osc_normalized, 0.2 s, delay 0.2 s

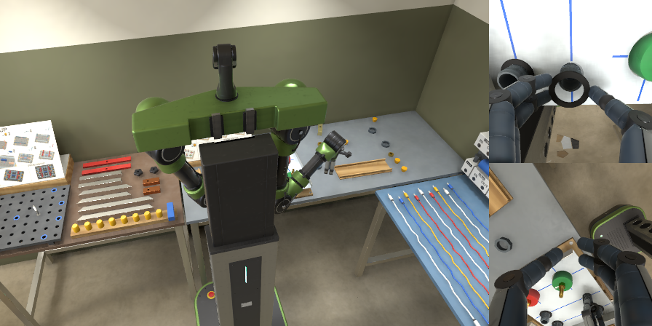R 241 -507 201, 0 0 -100, -88 47 0, 18, tips 0 -18 145, 12 17 147, -12 17 146. L 328 -258 103, 0 0 -100, -12 -99 0, 43, tips 0 30 145, 12 -30 146, -12 -30 147. Base. Camera -907 151 1423, 72 -15 -68, -23 -97 -2

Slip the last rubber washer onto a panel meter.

[0.000, 0.000, 0.000, 0.000, 0.000, 0.000, 0.71, 0.000, 0.000, 0.000, 0.000, 0.000, 0.000, 0.000, 0.000, 0.000, 0.023, 0.000, -0.024, 0.000, 0.000, 0.000, 0.56, 0.000, 0.007, 0.000, 0.000, 0.000, 0.000, 0.000, 0.000, 0.000, 0.000, 0.000, 0.000]
